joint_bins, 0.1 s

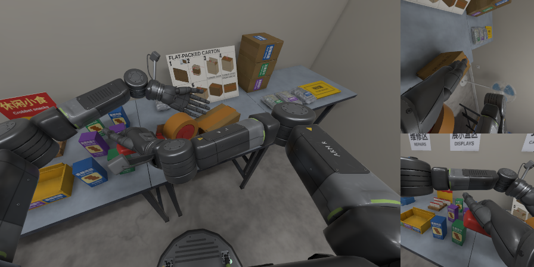R joints 81 12 -90 123 16 -66 113, 356 188 1016, 9 66 -75, 89 28 35, 0, tips 64 97 79, 22 51 78, 5 37 73, -12 36 69, -29 45 70. L joints 83 27 -81 75 142 -55 60, 496 -62 1076, -57 -82 7, -56 45 70, 30, tips 55 -104 74, 27 -144 97, 5 -153 102, -17 -146 96, -40 -123 82. Torso joints 284. Base. Head -6 46. Camera 93 -6 1373, 66 -7 -75, -11 -99 1

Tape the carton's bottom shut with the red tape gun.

128 128 128 128 128 128 128 0 128 128 128 128 128 128 128 128 128 128 128 128 128 128 128 128 128 128 128 128 128 128 79 128 128 128 128 128 128 128 128 128 128 129 129 128 128 129 128 128 128 128 128 128
